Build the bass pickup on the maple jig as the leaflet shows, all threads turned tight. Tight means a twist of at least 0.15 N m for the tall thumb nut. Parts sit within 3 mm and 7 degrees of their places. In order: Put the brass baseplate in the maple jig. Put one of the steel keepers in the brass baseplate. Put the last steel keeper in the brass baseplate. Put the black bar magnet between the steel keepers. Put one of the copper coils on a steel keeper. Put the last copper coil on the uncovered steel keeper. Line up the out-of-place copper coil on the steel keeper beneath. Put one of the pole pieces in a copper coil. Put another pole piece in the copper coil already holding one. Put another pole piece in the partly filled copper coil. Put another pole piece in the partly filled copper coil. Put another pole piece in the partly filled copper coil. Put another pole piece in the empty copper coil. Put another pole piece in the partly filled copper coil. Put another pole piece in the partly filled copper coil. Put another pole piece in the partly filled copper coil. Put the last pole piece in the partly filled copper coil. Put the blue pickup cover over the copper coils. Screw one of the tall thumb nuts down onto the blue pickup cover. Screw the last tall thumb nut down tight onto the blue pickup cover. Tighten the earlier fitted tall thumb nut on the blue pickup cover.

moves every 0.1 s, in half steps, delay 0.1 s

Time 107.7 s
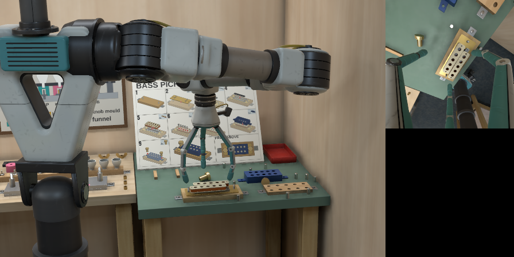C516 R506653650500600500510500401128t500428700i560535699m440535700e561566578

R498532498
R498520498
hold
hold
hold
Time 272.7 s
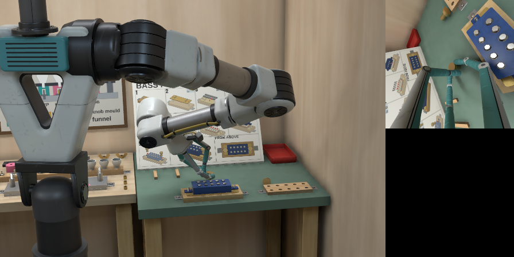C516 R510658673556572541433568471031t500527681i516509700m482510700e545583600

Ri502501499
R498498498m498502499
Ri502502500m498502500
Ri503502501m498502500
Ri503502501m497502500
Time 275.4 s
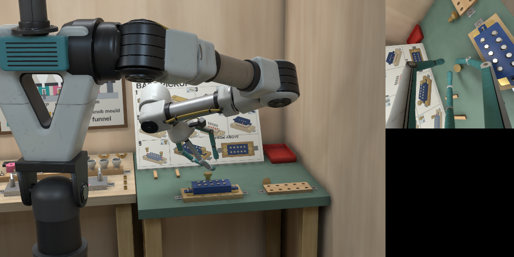C516 R510652673551578537438563453034t500477700i521512700m479512700e548575599

R500496502448442504500
R502496502446436506500
R502496502449432508500
R502496502451430511500
R502496502454428513500
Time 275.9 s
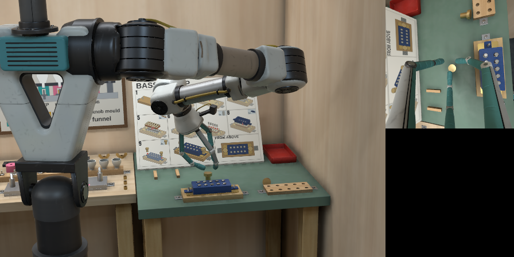C516 R510652673534591525466536413035t500476700i521512700m479512700e553566597

R501496504456426516500
R503498504459424518500
R503498504463424519500e509466494
R502498502467426520500
R500498502473434519500
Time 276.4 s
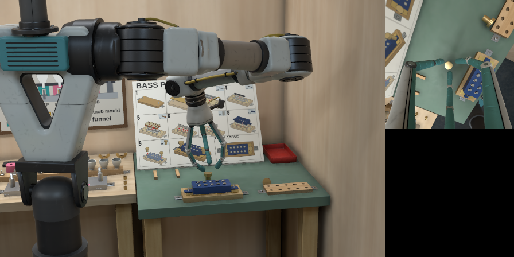C516 R509653673513599510513508401035t500476700i521512700m479512700e555560596

R500498500481446518500
R500498500486460515500
R500498500492472510500
R500498500495482507500
R498498500495486505500
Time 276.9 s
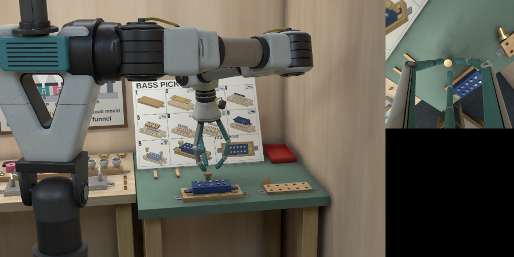C516 R509654673502600502540501408035t500476700i521512700m479512700e555558596

R498498498497488505500
hold
hold
R498496498500498500500
hold
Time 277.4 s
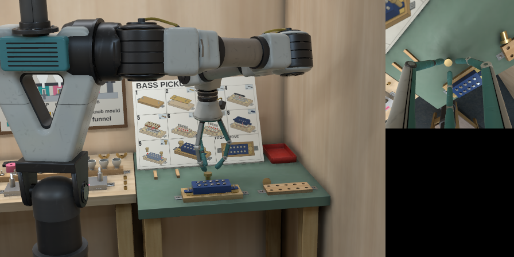C516 R509654673500600500545500411035t500476700i521512700m479512700e555558596

hold
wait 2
R494512499
R490526502498500498500
R490536500
R492532501
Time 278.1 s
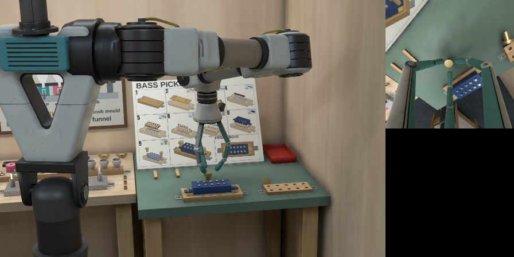C516 R508657673500600499545499411035t500476700i521512700m479512700e554559598

R496520499500500500500
R498508498
hold
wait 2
Rt500505500i495498500m505497500
hold
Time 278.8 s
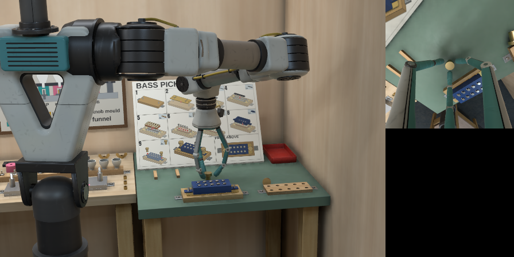C516 R508660673500600499545499411033t500478700i520511700m480512700e553561598

Rt500505500i496497500m505497500
Rt500503499i497498499m504498499
Rt500507498i492495497m509495497
Rt500502499i498499499m502498499
Rt500505499i493496498m507496498
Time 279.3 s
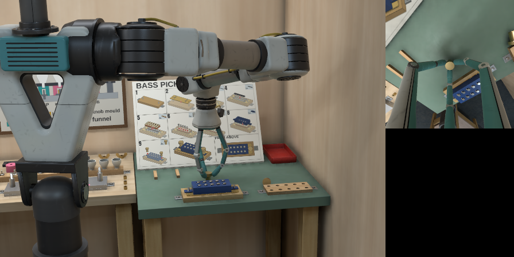C516 R508660673500600499545499411021t500483699i515509699m486508699e553561598

Rt500508498i490494497m510494497
hold
hold
Rt500507498
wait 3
R498476498t500511496i486492494m515492494
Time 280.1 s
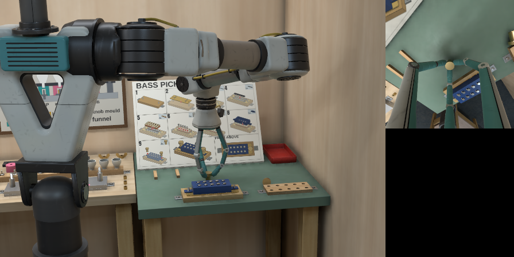C516 R508660673500600499545499411020t500484699i514508699m486508699e553561598

R495454493t500512496i484491494m517491493
R484434470500498500500t500512496i484490494m517490493
R471430442500496500500
R452446409500492500500e528476454
R442466389500490500500e527486450
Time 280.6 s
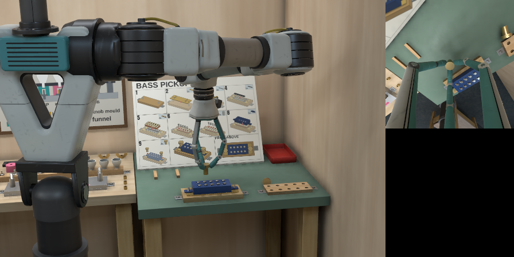C516 R504649666500600500547500412019t500484698i514508699m487508699e556557593

R439486381500490500500e525492450
R442500389500490500500
R455510411
R468518437498496500500
R481516465
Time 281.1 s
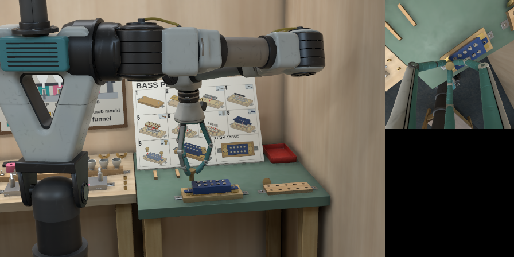C516 R494650645500600500552500415019t500484698i514508699m487508699e560557586

R489510484498498500500
hold
hold
hold
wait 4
R498502498
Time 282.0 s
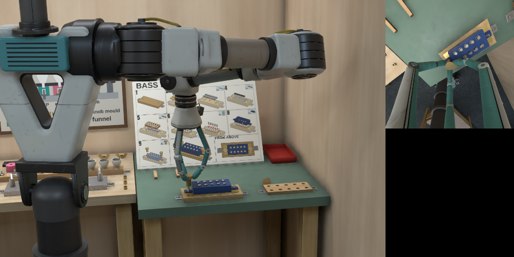C516 R493651644500600500553500415019t500484698i514508699m487508699e560558586

R498506498
R498510498
R497512496
R497512496
R497510496
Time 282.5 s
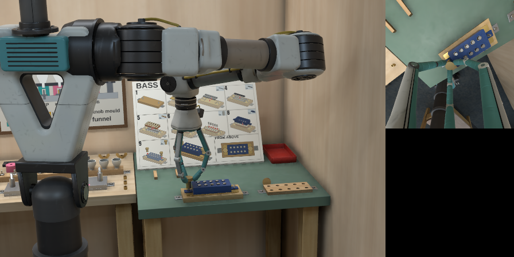C516 R493653644500600500553500415019t500484698i514508699m487508699e560558586

hold
hold
Ri483492494
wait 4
R498500498500546500500
R498500498502594500500
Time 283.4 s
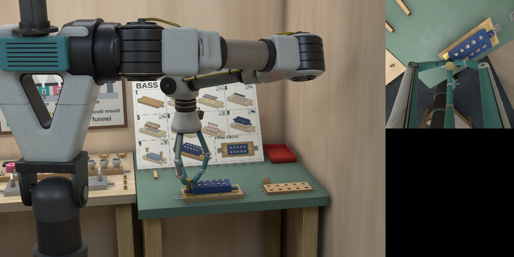C516 R493654644500600500552500415019t500484699i514508699m487508699e560559586

R498500498502632500500
R498500498502646498500e503508493
R500500498500650500500
R498500498500652500500
R500500498500652500500
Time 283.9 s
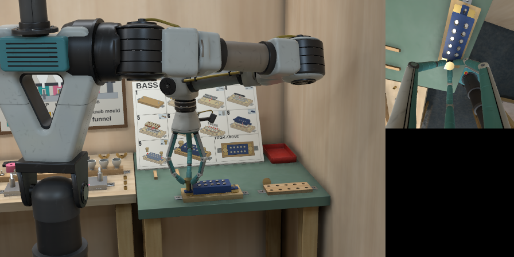C516 R493654644500600500467500406019t500484699i514508699m487508699e560561585

R500500498500652500500
R498500498500652500500e501510494
R497500496500652500500
R497500496500652500500
R497500496500652500500
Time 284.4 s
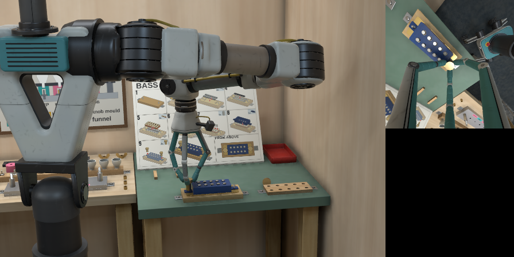C516 R493654644500600500400500492019t500484699i514508699m487508699e560564584

R497500496500652500500e499512494
R497500496500652500500
R497500496500652500500
R498500498500652500500
R497500496500650500500e501508494
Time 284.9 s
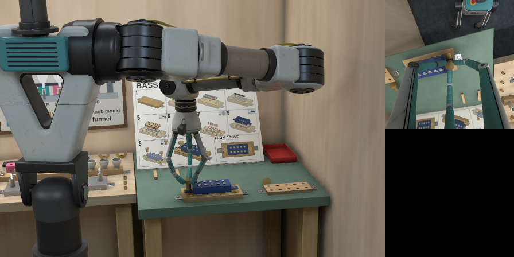C516 R493654644500600500443500582019t500484698i514508699m487508699e559566583

R498500498500650500500i484490494
R498500498500650500500
R498500498500652500500
R498500498500652500500
R498500498502652500500e500508492
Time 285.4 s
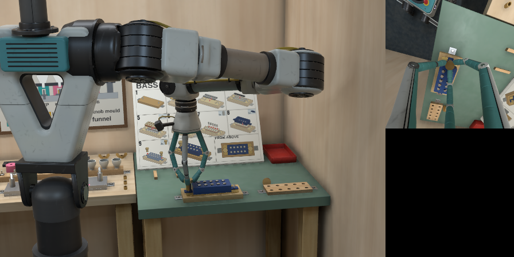C516 R493654644500600500542500591019t500484698i514508699m487508699e559569583

R498500498502652498500
R498500498502652500500
R498500498500652500500
R498500498500644500500i483492494m515489494
R498500498500604500500
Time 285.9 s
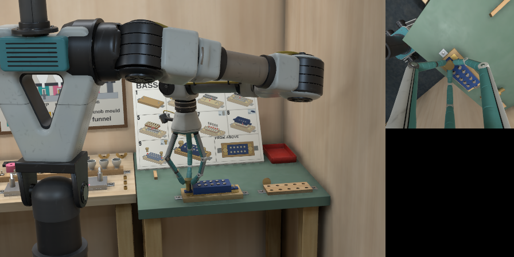C516 R493654644500600500598500519019t500484698i514508699m487508699e559571582

R498500498500560500500
hold
hold
hold
hold
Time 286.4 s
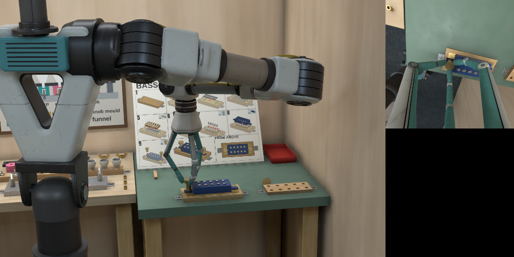C516 R493654644500600500598500483020t500483698i515508699m486508699e559572582

Rt500506498i492496497m508495497
Rt500500499i500500501m500500501
Rt500499500i501500500m499500500
Rt500499500i501501500m499501500
Rt500498500i501501499m498501499
Rt500497500i502501500m498501500
Rt500497500i502501500m498501500
Ri502501500m497502500
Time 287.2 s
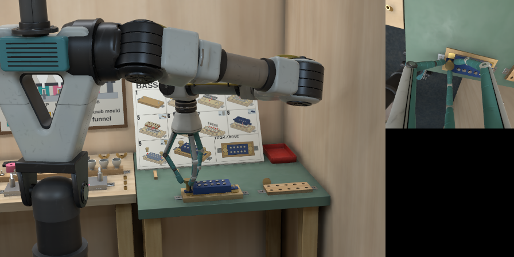C516 R493655644500600500599500483027t500479698i517510699m484509699e559572582

R498496498500476500500i502501500m497502500e502490500
R496496499500432500500t500499501
R496494499500392500500
R496496499500366500500t500499501i501501501
R498496498500358500500e504480501
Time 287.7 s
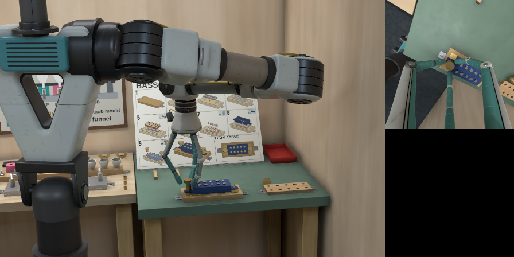C516 R493654644500600500592500539032t500477700i520511699m481511699e559571582

R498498498500354500500
R498498498500354500500
R498498498500354500500
R498498498500354500500
R498496498500352500500
